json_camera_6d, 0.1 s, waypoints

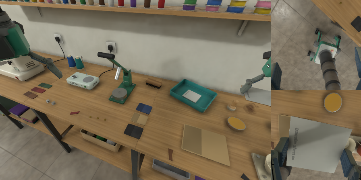R 451 17 448, 0 76 65, 91 28 -32, 89. L -269 -15 320, 0 77 64, 86 -33 39, 116. Base. Head 0 40. Camera 1368, 0 -76 -64
{"right": {"position": [0.451, 0.017, 0.448], "rotation": [0.424, -0.583, 0.693, 0.906, 0.276, -0.322], "gripper": 0.089}, "left": {"position": [-0.269, -0.015, 0.320], "rotation": [-0.513, -0.552, 0.658, 0.858, -0.332, 0.391], "gripper": 0.116}, "base": [0.000, 0.000, 0.000], "head": [0.000, 0.697]}

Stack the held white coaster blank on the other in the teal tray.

{"right": {"position": [0.450, 0.017, 0.448], "rotation": [0.423, -0.587, 0.690, 0.906, 0.275, -0.321], "gripper": 0.061}, "left": {"position": [-0.270, -0.015, 0.320], "rotation": [-0.509, -0.554, 0.658, 0.861, -0.330, 0.388], "gripper": 0.116}, "base": [-0.001, 0.000, 0.080], "head": [-0.002, 0.697]}
